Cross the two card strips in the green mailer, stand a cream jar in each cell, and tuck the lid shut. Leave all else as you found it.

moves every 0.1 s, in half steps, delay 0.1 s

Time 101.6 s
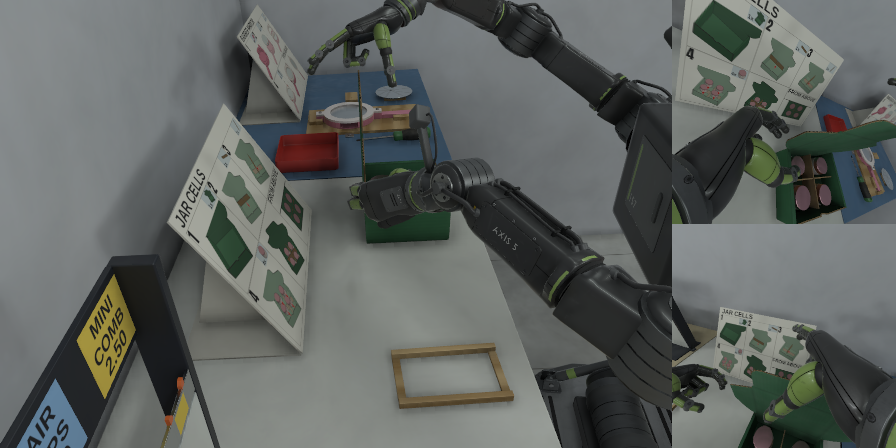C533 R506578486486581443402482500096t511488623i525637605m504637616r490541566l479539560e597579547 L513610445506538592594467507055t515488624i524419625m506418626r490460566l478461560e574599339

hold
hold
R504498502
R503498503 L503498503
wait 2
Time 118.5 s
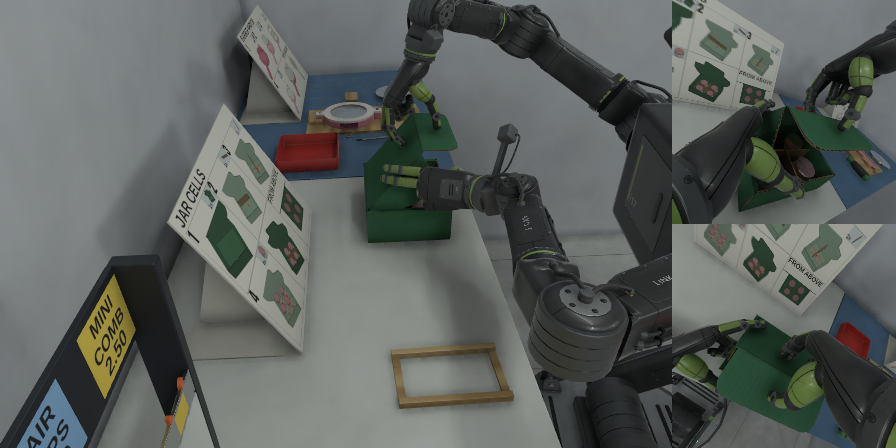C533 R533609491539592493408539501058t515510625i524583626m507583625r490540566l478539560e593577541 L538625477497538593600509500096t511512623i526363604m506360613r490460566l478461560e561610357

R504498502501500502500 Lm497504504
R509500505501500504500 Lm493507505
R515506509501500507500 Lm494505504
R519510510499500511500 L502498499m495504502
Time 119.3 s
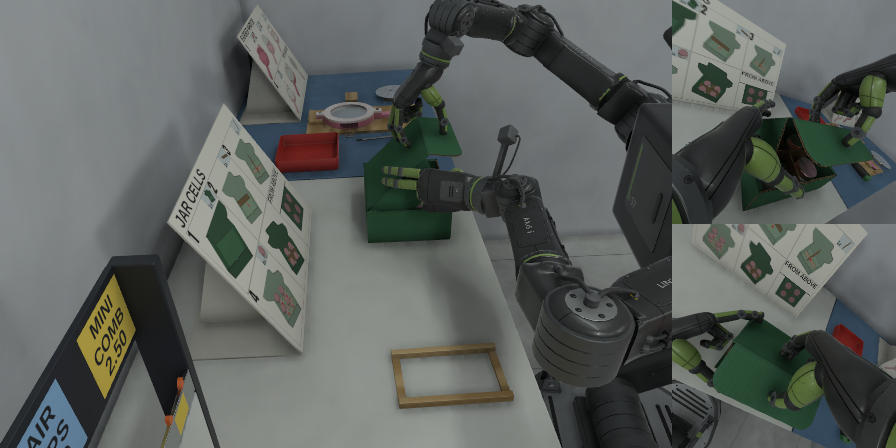C533 R537612493526596493404527500059t515510625i524583626m507585625r490540566l478539560e599579549 L538624475497538593600508500096t511512623i526363604m503365616r490460566l478461560e562610354

R513510500500500516500e521502519 L487466428m501499500e548472429
R510508500499500514500m499496500 L485454425e555468431
R506510501501500517500 L485454435e551470442
R503514500501500520500 L487462449e541476461
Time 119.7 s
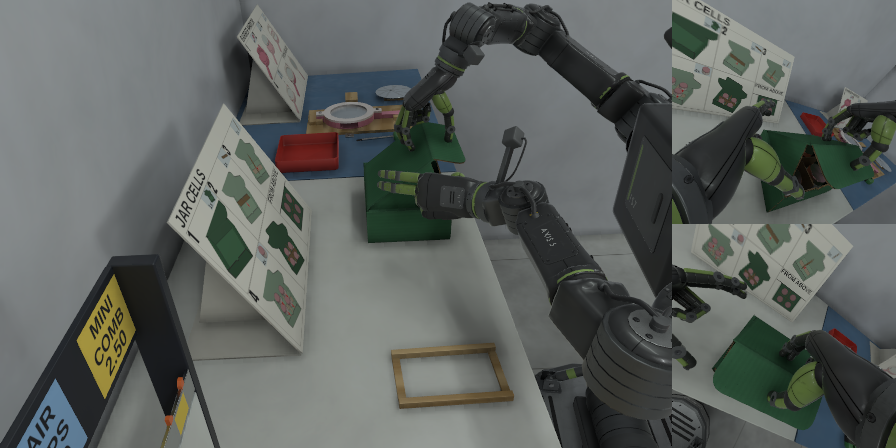C533 R539615493514599493401514500059t515510625i524583626m506584625r490540566l478539560e604580555 L535617460497537593600509500096t511512623i526363604m504363616r490460566l478461560e572605340

R500518500499500521500m500498500 L490476469e525488477
R494524502499500521500 L497488487e511496491
R488526502500502513500 Le503496497
R482526500499502506500t500503500m501500501
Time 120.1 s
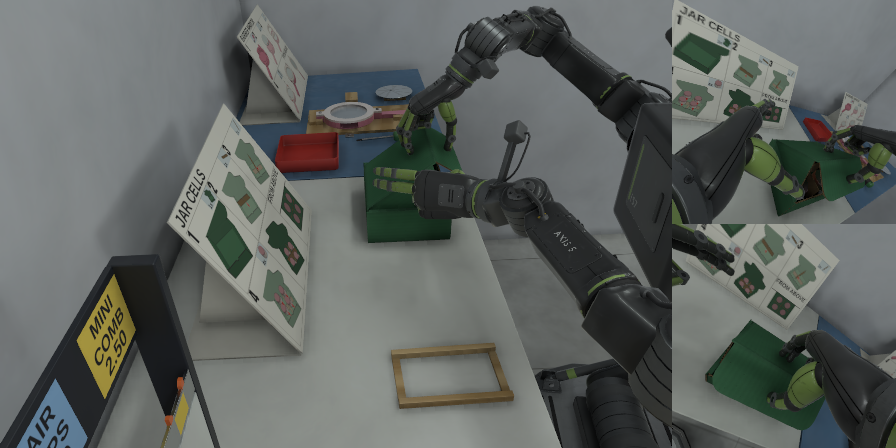C533 R538619493498600493400498500059t515508624i524583626m506582625r490540566l478539560e607583559 L533612452497537593600508500096t511512623i526363604m504363616r490460566l478461560e578602334

R482526500500500503500t500501500m501499500
R487528500501500504500t501507500i500498500m500498500r500500499l501500499
R498530501500500513500t501511500i500497500m500496499r500500497l501500498
R510530502499500521500t501512500l501500497
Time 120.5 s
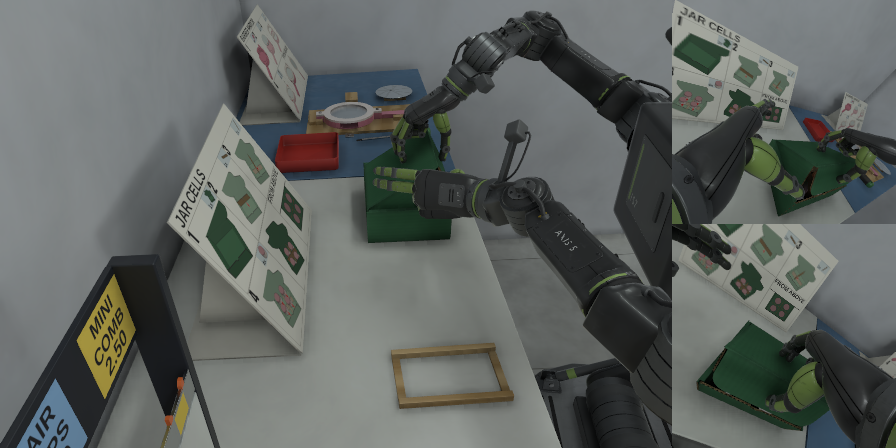C533 R535624493494600494400494501063t515504624i524583626m507582625r490540566l479539560e606585559 L533612452497537593600509500096t511512623i526363604m504363616r490460566l478461560e578601334

R517528502500500518500r500500497
R518524500r500500497l500500498
R516518500498500491500t500508500l500500498
R513512500499500477500r500501498
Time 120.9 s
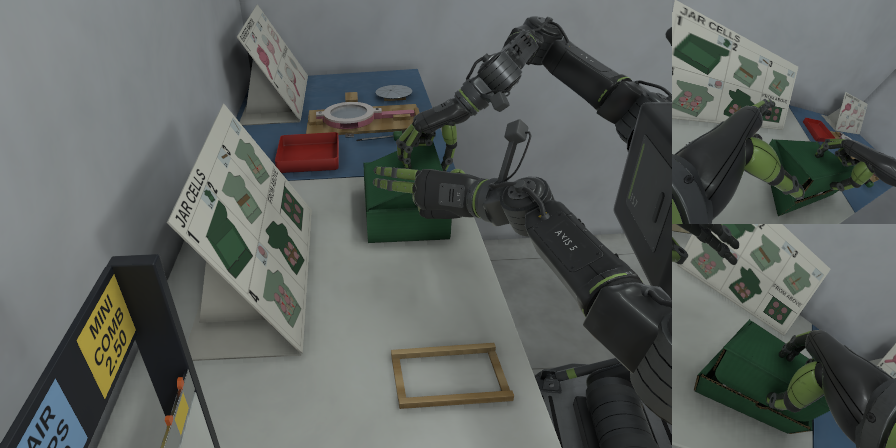C533 R537628493481598493402481500060t515508624i524581626m507584625r490540562l479539557e609589563 L533612452497537593600509500096t511512623i526363604m504363616r490460566l478461560e578601334

R513514500500500472500t500506500i500498500m499492500r500501498l500501498
R513518500499500477500t500503500
R511524501500502490500i500498500
R510526500501502504500t500499500i500502500m500502500
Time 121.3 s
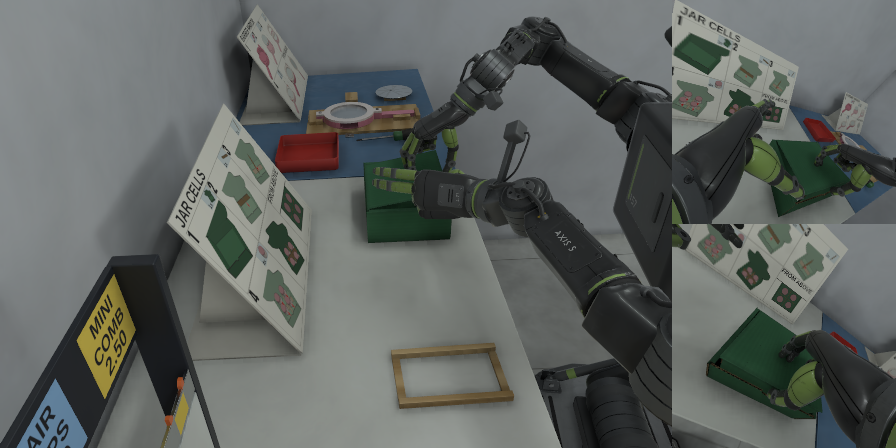C533 R540632493497600493400497500051t515514624i524580626m506580625r490541560l479540554e608589562 L533612452497537593600508500096t511512623i526363604m504363616r490460566l478461560e578601334

R510522500500500510500t500496500i500504500m500505500r500499506l500499505
R507516499499500508500m500505500
R503510500m501505501
Re503496500
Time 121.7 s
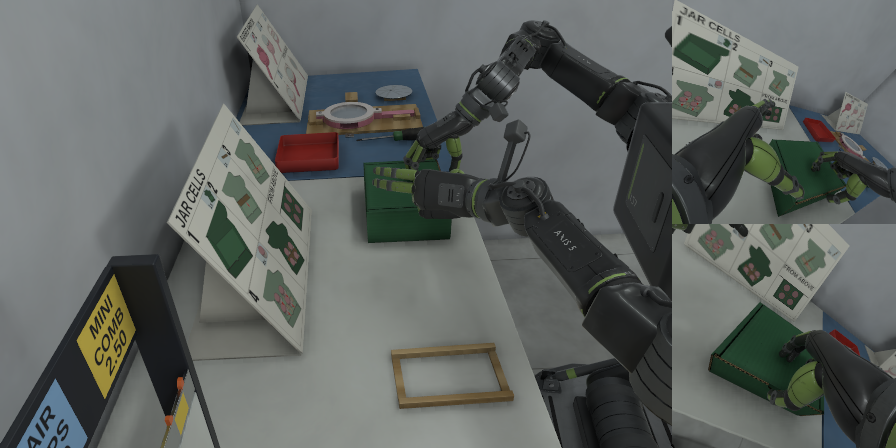C533 R542636493492599493400492501056t515512624i524583626m506582625r490540564l478539558e608591563 L533612452497537593600509500096t511512623i526363604m504363616r490460566l478461560e578601334

R500500500500500500500
Rm500504501
hold
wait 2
L500500503
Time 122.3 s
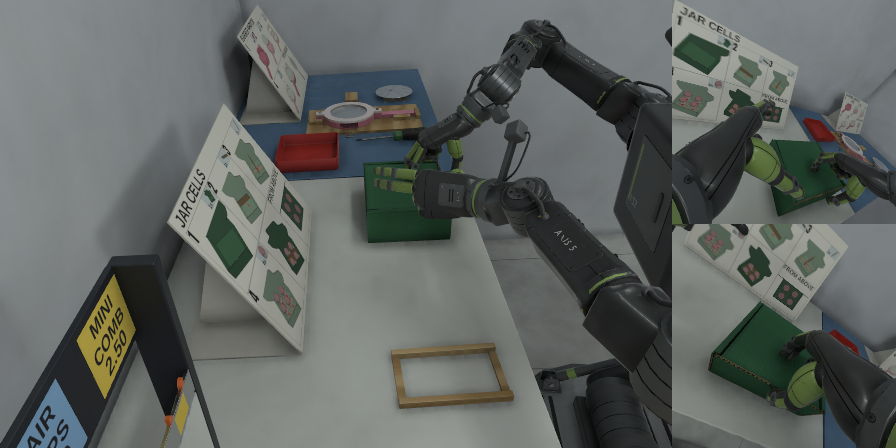C533 R542637493491599493400491501058t515511624i524583626m506583625r490540566l478539559e609590563 L533612452497537593600509500096t511512623i526363604m504363616r490460566l478461560e578601334

hold
Rm500503501
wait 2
R500490500t500491500i500509500m500512501
R501478502t500489500i500511500m500517500
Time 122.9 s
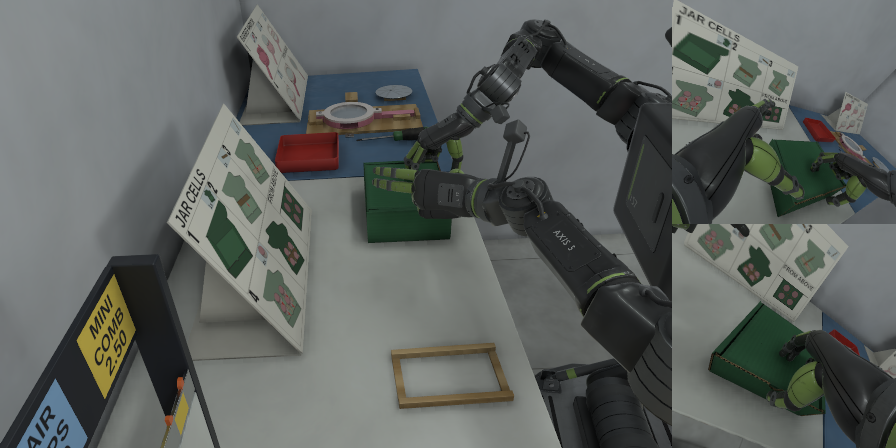C533 R542637493491599493400491501058t515511624i524583626m506584625r490540566l478539559e609590563 L533612453497537593600509500096t511512623i526363604m504363616r490460566l478461560e578602334

R506456511m500511500
R515438521m500502499
R525428537m500497500
R532428549m500497500
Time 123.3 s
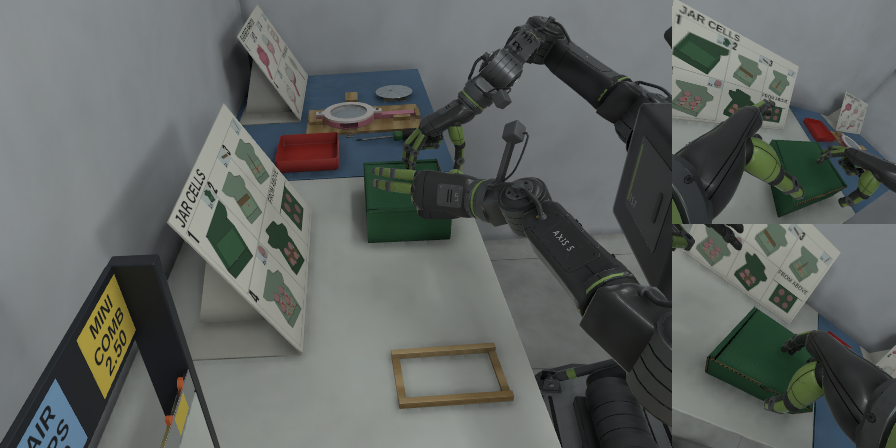C533 R543629495491599493400492501081t515500625i524594626m506598626r490540566l478539559e612588564 L533612453497537593600508500096t511512623i526363604m504363616r490460566l478461560e578602334

R530440546m500498500 L503498500
R524456535
R512474518e521494506
R505488506
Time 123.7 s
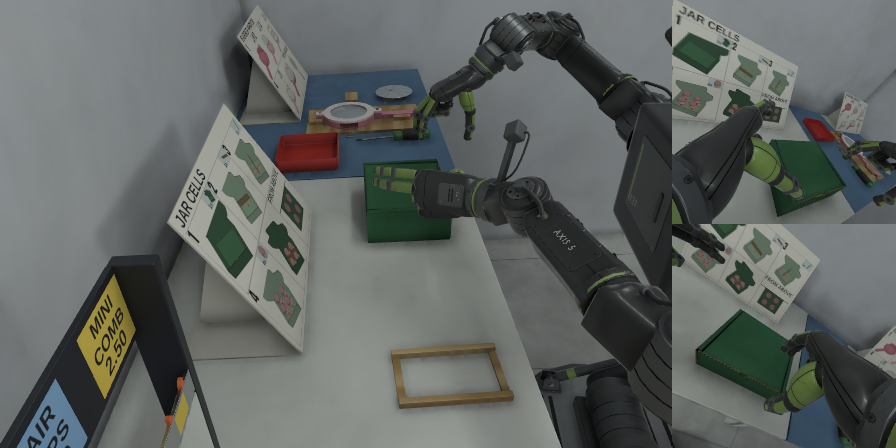C533 R549616504491599493400491501080t515499624i524594626m506595625r490540566l478539559e621588568 L533612453497537593600509500096t511512623i526363604m504363616r490460566l478461560e578602334

hold
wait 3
R500498500
R500500500
hold
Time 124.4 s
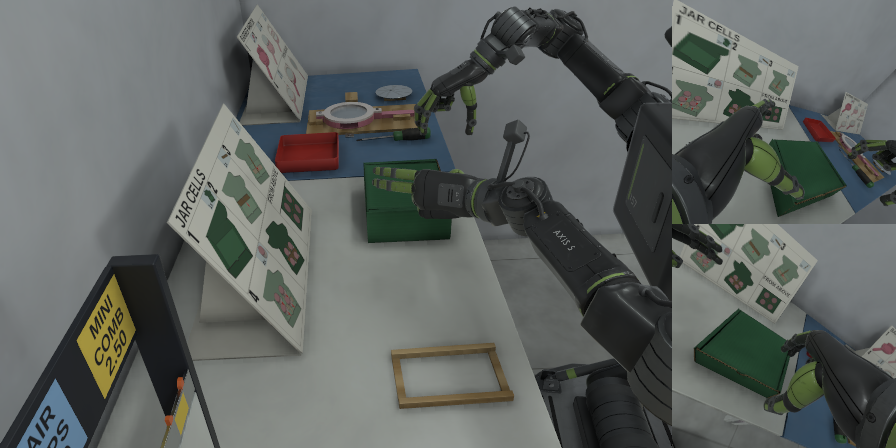C533 R549615505491599493400492501080t515499624i524594626m506595625r490540566l478539559e623587569 L533612453497538593600509500096t511512623i526363604m504363616r490460566l478461560e578602334

hold
hold
hold
hold
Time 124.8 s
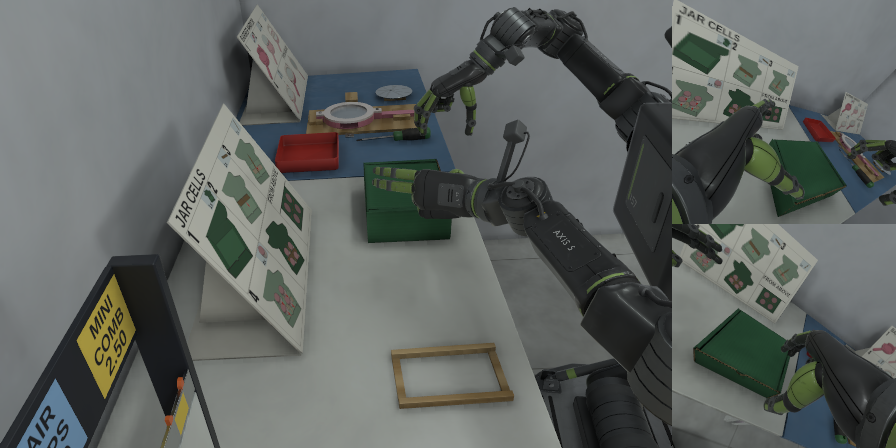C533 R549615505492599493400492501080t515499624i524594626m506595625r490540566l478539559e623587569 L533612453497538593600509500096t511512623i526363604m504363616r490460566l478461560e578602334

hold
hold
hold
hold
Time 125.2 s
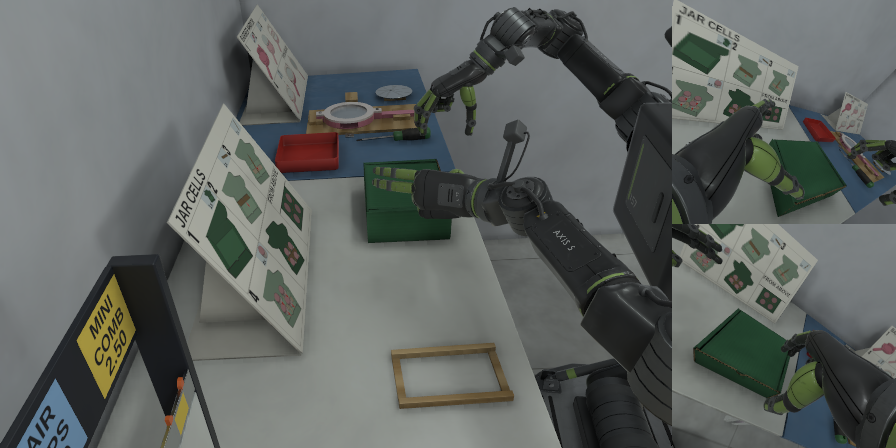C533 R549615505491599493400492501080t515499624i524594626m506595625r490540566l478539559e623587569 L533612453497538593600509500096t511512623i526363604m504363616r490460566l478461560e578602334

done
